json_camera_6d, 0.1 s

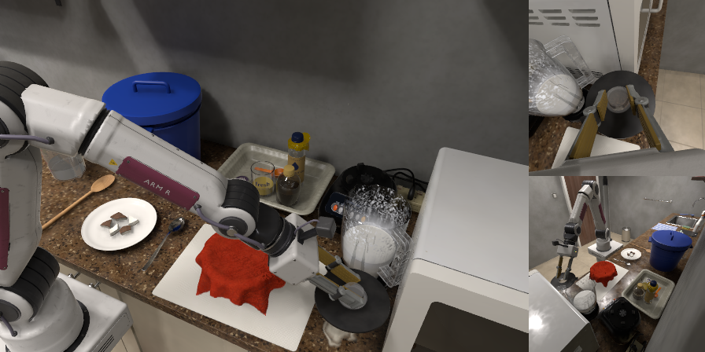R 157 204 734, 73 55 41, -4 63 -78, 37. Camera 807, -1 -78 -63
{"arm": {"position": [0.157, 0.204, 0.734], "rotation": [0.687, -0.547, -0.478, -0.040, 0.628, -0.777], "gripper": 0.037}}

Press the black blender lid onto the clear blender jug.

{"arm": {"position": [0.156, 0.143, 0.691], "rotation": [0.687, -0.551, -0.473, -0.032, 0.628, -0.778], "gripper": 0.028}}
